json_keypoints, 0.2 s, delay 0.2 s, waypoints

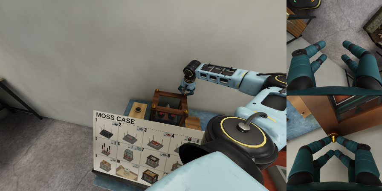R 353 -615 216, 9 -33 -94, 96 26 0, 10, tips 18 -14 130, 19 12 129, -19 7 131, -19 -7 131. L 443 395 296, 1 0 -100, 10 100 0, 36, tips 19 26 131, 19 -26 131, -19 -26 131, -19 26 131. Base. Head -39 44. Camera 114 -48 699, 56 -45 -69, -62 -78 0
{"right": {"points": [341.8, -575.5, 328.3, 338.6, -619.0, 215.5, 367.4, -611.2, 215.6], "thumb": [17.9, -13.6, 129.5], "index": [18.6, 12.4, 129.3], "middle": [-18.6, 6.6, 131.2], "ring": [-18.6, -7.1, 131.0]}, "left": {"points": [442.0, 395.5, 416.2, 445.5, 422.8, 296.2, 440.1, 367.4, 296.3], "thumb": [18.8, 25.6, 131.2], "index": [18.6, -26.2, 131.0], "middle": [-18.6, -26.1, 131.3], "ring": [-18.6, 25.7, 131.0]}, "base": [0.0, 0.0, 0.000], "head": [-0.675, 0.769]}

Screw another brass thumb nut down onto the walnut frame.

{"right": {"points": [363.7, -580.7, 318.3, 329.9, -606.7, 205.7, 345.3, -619.5, 205.8], "thumb": [18.9, 9.6, 117.5], "index": [18.6, -21.5, 107.3], "middle": [-18.6, -27.9, 104.5], "ring": [-18.6, 26.6, 105.0]}, "left": {"points": [442.8, 393.2, 417.2, 446.1, 420.7, 297.1, 440.7, 365.4, 297.2], "thumb": [18.8, 25.6, 131.1], "index": [18.6, -25.8, 130.9], "middle": [-18.6, -25.9, 131.2], "ring": [-18.6, 25.3, 130.9]}, "base": [-0.4, -0.2, 0.000]}
